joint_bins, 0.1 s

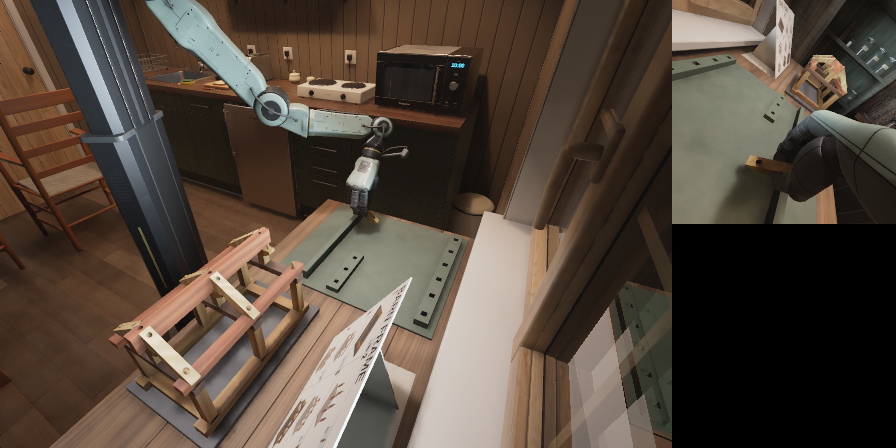R joints -5 33 49 -31 -105 124, 611 -69 30, -2 -2 -100, -52 -85 3, 12, tips 20 40 148, 31 70 150, 9 72 149, -14 46 71. Torso joints 776. Base. Camera 533 -960 594, -1 82 -57, 100 1 -2

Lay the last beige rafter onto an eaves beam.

128 122 142 125 125 127 0 128 128 128 128 128 128 128 128 128 128 128 128 128 128 128 128
